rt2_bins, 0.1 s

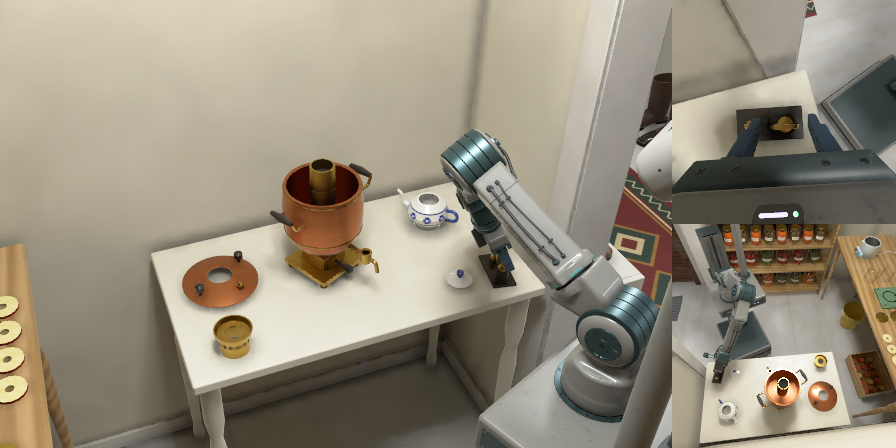R 483 -270 72, -22 -36 -91, -85 52 1, 62. Base. Camera -346 1021 1356, 58 -52 -62, -67 -74 0

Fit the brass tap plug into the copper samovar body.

0 128 128 128 128 128 128 111 128 128 128
